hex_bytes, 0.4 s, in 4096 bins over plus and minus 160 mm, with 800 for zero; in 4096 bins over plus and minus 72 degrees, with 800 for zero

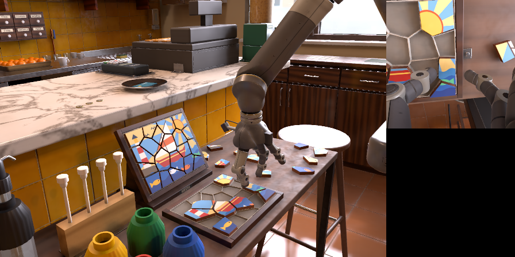R 162 458 884, 5 100 6, 70 -8 71, 47, tips 0 -36 176, 30 112 167, 0 34 178, -30 118 163. Base. Camera 517, -1 33 94, 100 3 0

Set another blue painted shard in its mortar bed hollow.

B48A687E28187FB89797F8008008008008617A98008008008008207DA800800800
